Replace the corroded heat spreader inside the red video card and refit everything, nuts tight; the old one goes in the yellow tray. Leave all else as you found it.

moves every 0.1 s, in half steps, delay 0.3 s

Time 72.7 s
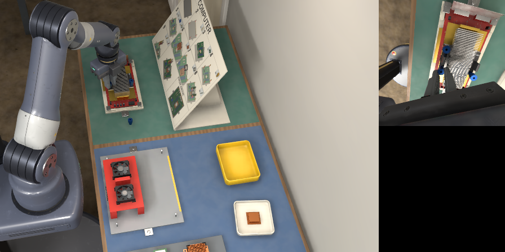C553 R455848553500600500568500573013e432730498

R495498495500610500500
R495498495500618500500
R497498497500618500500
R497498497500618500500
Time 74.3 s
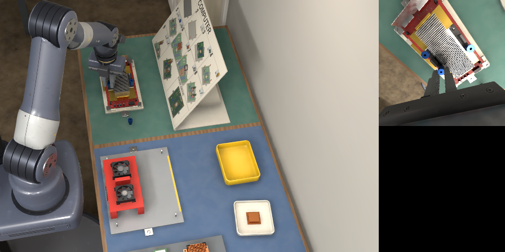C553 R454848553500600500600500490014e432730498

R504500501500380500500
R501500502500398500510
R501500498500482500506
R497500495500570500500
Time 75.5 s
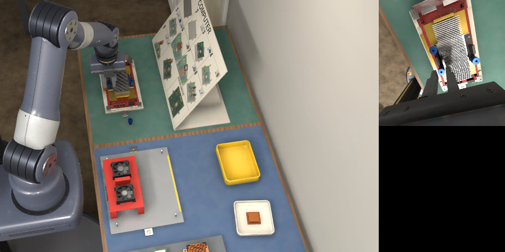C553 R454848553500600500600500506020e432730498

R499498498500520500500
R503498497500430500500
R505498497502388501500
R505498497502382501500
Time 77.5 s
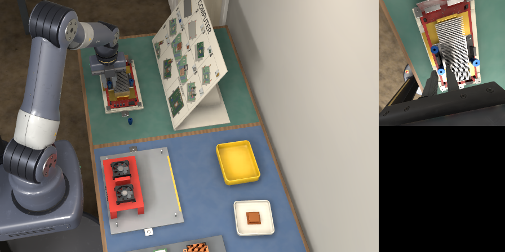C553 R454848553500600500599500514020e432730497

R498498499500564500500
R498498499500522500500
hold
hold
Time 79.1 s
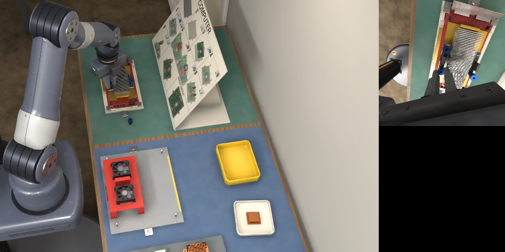C553 R455849553500600500567500574013e432730498

R498498493500612500500
R497500495500616500500
R495500496500618500500
R495498496500618500500
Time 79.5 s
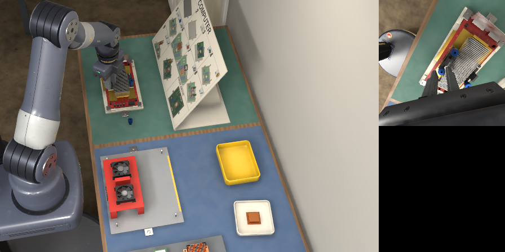C553 R455848553500600501557500582020e432730498

R494498498500618500500
R496500499500618500500
R496500499500618500500
R496498501500602500491
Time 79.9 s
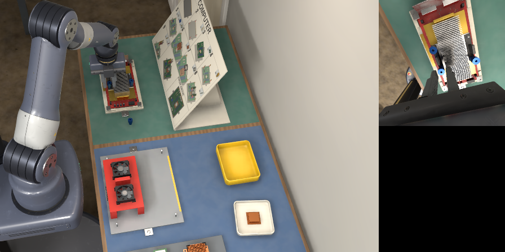C553 R454848553500600500600500507020e432730497

R498498499500520500500
R503500497500430500500
R504500495500388500495
R505500497500384500500
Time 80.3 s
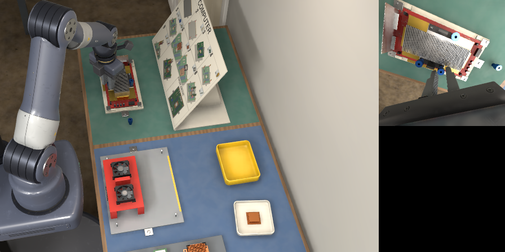C553 R453848553500600500571500430017e431730498

R505500497499384502500
R504500499499380502500
R504500499500380500500
R504500501500384500500
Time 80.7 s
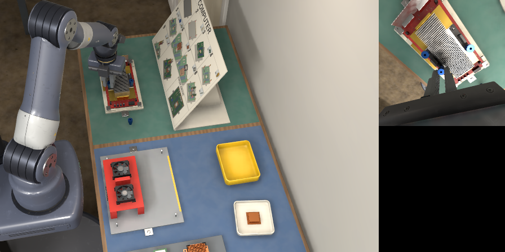C553 R454848553501600500600499490014e432730497

R503500503500382500500
R501500502500396500510
R501500498500480500506
R499500496500570500500
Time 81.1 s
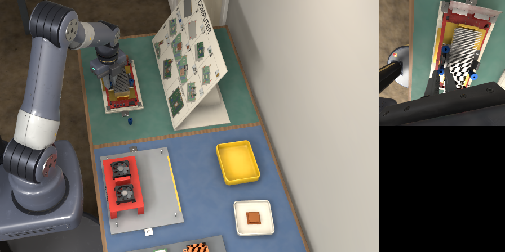C553 R455848553500600500577500563014e432730498

R497498495502610501500
R495498495500618500500
R495498495500618500500
R494498498500618500500
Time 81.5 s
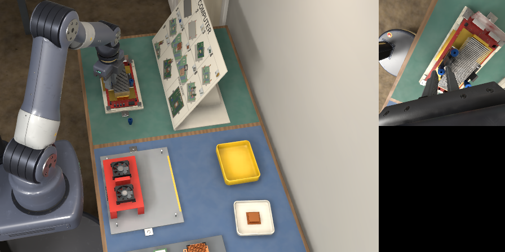C553 R455849553500600500557500582020e433730498

R494498498500618500500
R494500498500618500500
R496500499500618500500
R498498501500602500491
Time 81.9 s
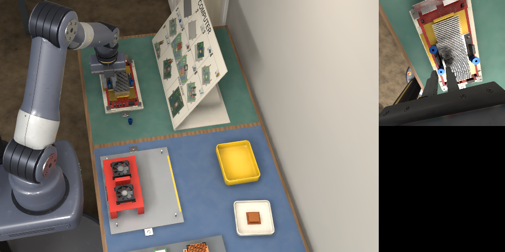C553 R454848553500600500600500507020e432730497

R500498500500520500500
R501500496500430500500
R504500495500388500500
R505500497500382500500
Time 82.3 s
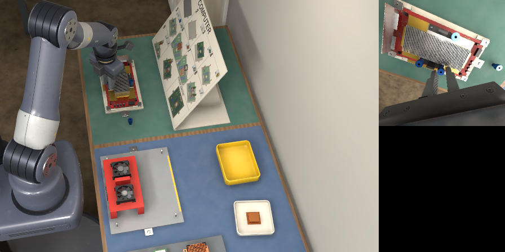C553 R453848553500600500571500430019e432730498

R505500497500382500497
R505500497500382500497
R504500499500382500497
R504500501500382500497
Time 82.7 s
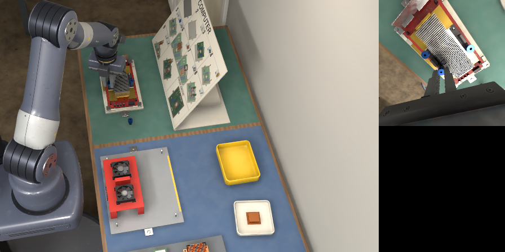C553 R454848553500600500600500490013e432730497

R504500501500380500500
R502500501500398500507
R501500498500478500500
R499500496500564500500
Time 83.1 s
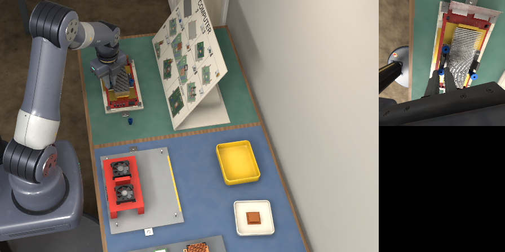C553 R455848553500600500570500572013e432730498

R497498495500604500500
R495498495500612500500
R495498496501612498500
R497498497501612498500
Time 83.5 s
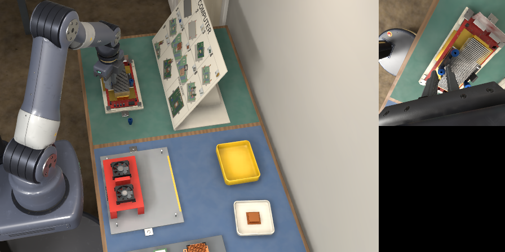C553 R455849553500600500555500584020e433730498

R496498499500612500500
R496500499500612500500
R494500498500610500500
R496498501502604501500
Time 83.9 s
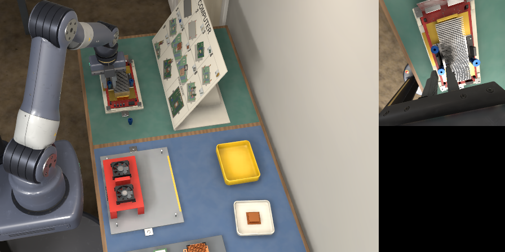C553 R454848553500600500599499514020e432730497

R498498501502564501500
R498500499500524500500
hold
R501498498
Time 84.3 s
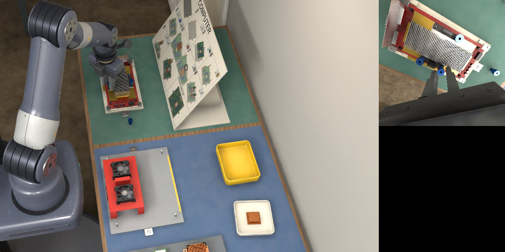C553 R453848553500600500578500437020e432730497

R501498496500492500491
R501498496500452500500
R503498497500410500500
R505498497500392500495
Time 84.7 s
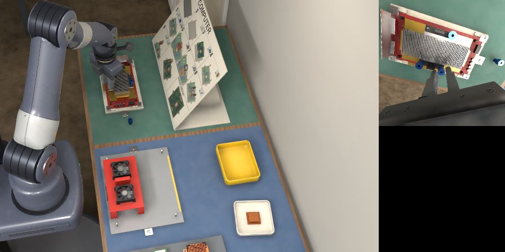C553 R453849553500600500570500429020e431730498

R505498497500388500500
R504498499500388500500
R504498499500388500500
R504498501500388500500
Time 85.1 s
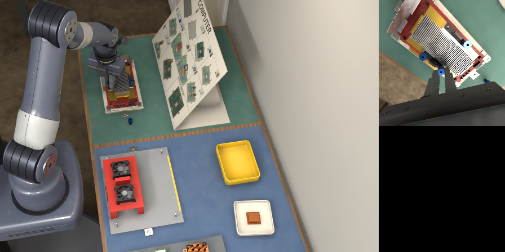C553 R454848553500600500594500467014e432730497

R504498501500388500500
R501498502500390500500
R501498502500404500510
R499498498500484500506
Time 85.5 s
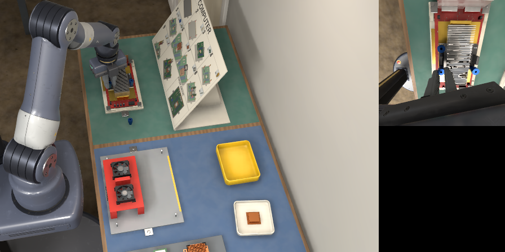C553 R455848553500600500581500558014e432730498

R497500495500572500500
R497500495500610500500
R497498495500618500500
R495498495500620500500
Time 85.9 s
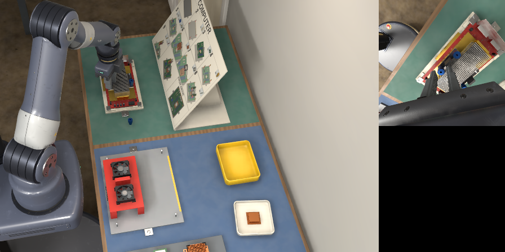C553 R455848554500600500540500592022e432730498

R495498496500618500500
R494500498500618500500
R496500499500616500500
R496500499500618500500
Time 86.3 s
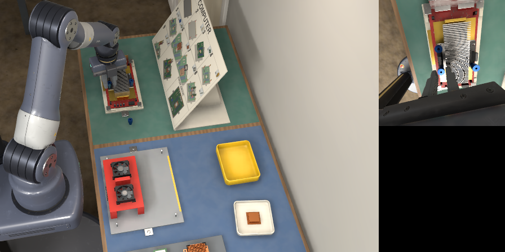C553 R454848553500600500596500529020e432730497

R496498501500602500491
R498498499500520500500
R503498497502430501500
R504498495502390501500
